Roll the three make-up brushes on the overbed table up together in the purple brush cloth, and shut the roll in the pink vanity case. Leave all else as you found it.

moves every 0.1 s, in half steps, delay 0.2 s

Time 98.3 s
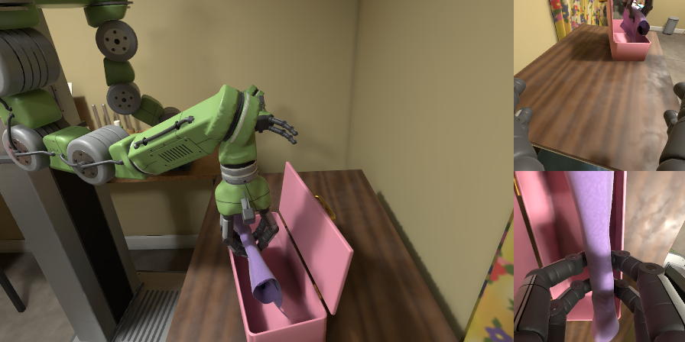C528 R496602358502600501402502481000t518488644i518505644m482508645r482492645e425560384 L508597474520534408402500479126t518588637i518412638m482412638r482588638e424586505

R514538504501500491500
R518534506502500489500
R519532507502500489500
R520532505502500489500
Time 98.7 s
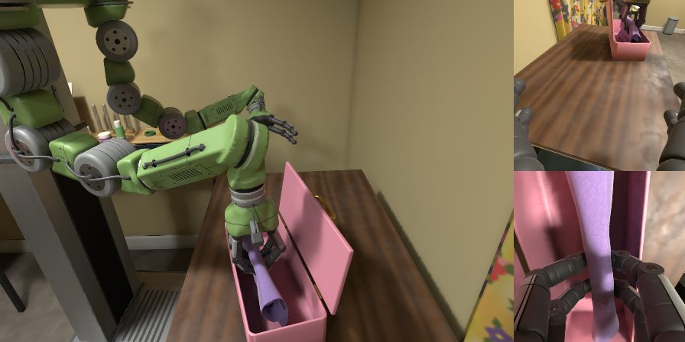C528 R499612358504600501402505482000t518488644i518505644m482508645r482492645e426567384 L508597474520534408402500479126t518588637i518412638m482412638r482588638e424586505

R516530505502500489500
R512528503501500491500e494510503
R508526502501500491500e492508502
R505524503502500492500e493514500 Le502498501
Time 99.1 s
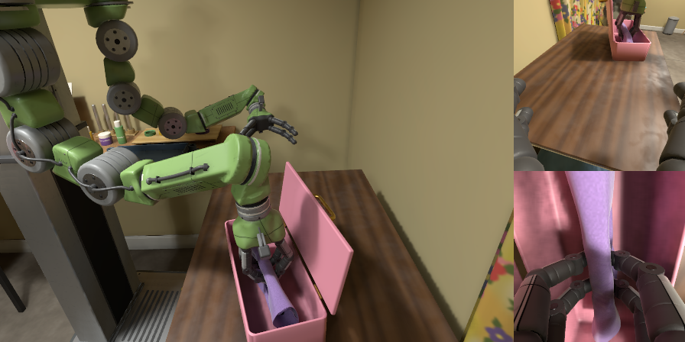C528 R504619359511599502402512482000t518488644i518505644m482508645r482492645e426573384 L508597474520534408402500479126t518588637i518412638m482412638r482588638e424586505

R502514501
R500506500
hold
hold
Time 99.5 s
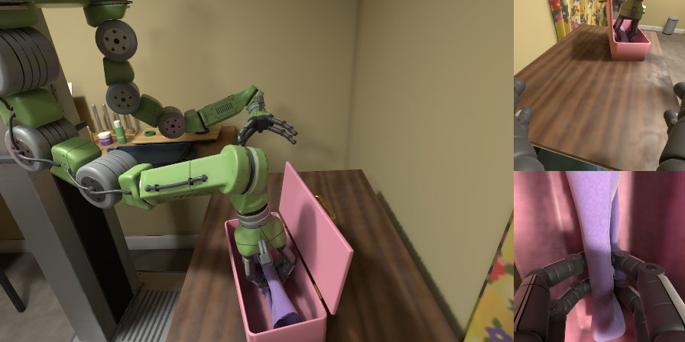C528 R505622359516599503403516482000t518488644i518505644m482508645r482492645e425575384 L508597474520534408402500479126t518588637i518412638m482412638r482588638e424586505

hold
hold
hold
Rt500507497i500489495m500487493r500513494
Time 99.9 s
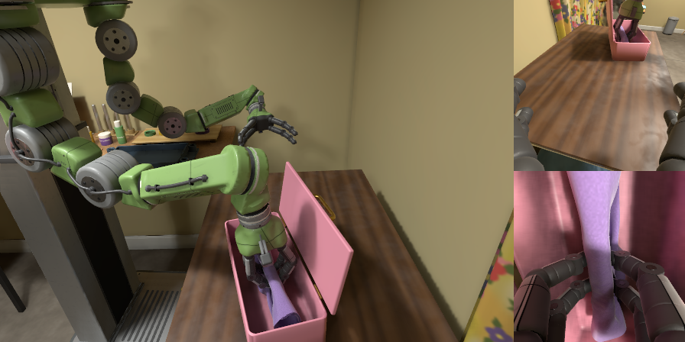C528 R505622359516599503403516482000t518488644i518505644m482508645r482492645e425575384 L508597474520534408402500479126t518588637i518412638m482412638r482588638e424586505

R497504501t500499500i500502500m500499498r500501499
R497502501t500491502i500515502m500512501r500488501
R497500501t500489502i500518503m500515502r500484502
R498496499t500490502i500517502m500515502r500484502
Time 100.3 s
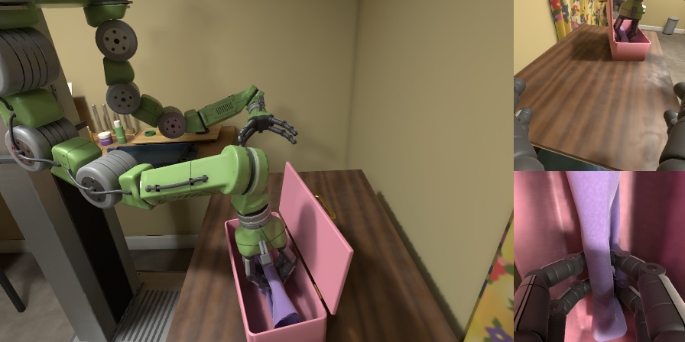C528 R505623359515599503403516482004t518487645i518507644m482509645r482492644e425575384 L508597474520534408402500479126t518588637i518412638m482412638r482588638e424586505

Rt500496501i500508501m500507501r500492501
Rt500498500
R497496501
R497492501498500503500
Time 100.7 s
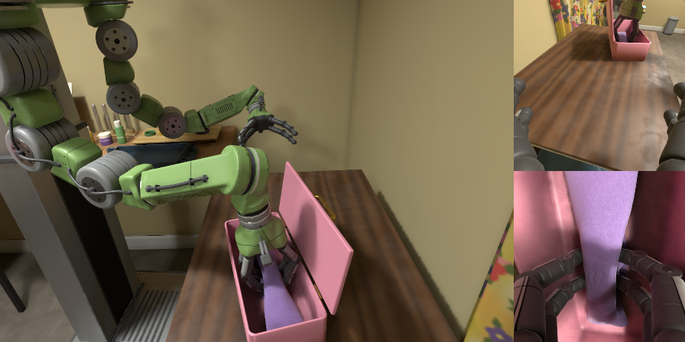C528 R505622359515599503403516482031t518476647i518523647m482523647r482477646e425575384 L508597474520534408402500479126t518588637i518412638m482412638r482588638e424586505

R496488500499498506500
R496484500499496506500
R494484499498496508500
R496484500498496508500
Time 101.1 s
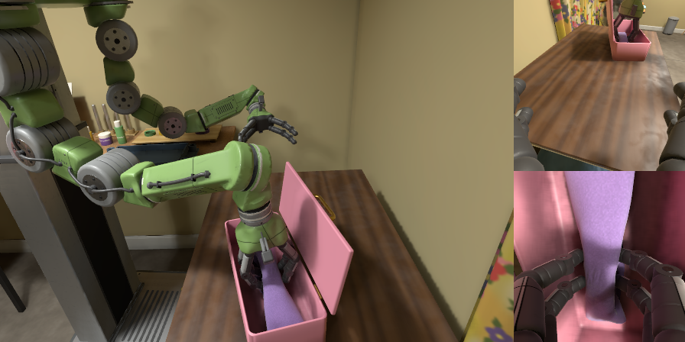C528 R505621359512599502403513481032t518476646i518524647m482523647r482476646e426573384 L508597474520534408402500479126t518588637i518412638m482412638r482588638e424586505

R496484500499496506500
R496490500500498504500
hold
hold
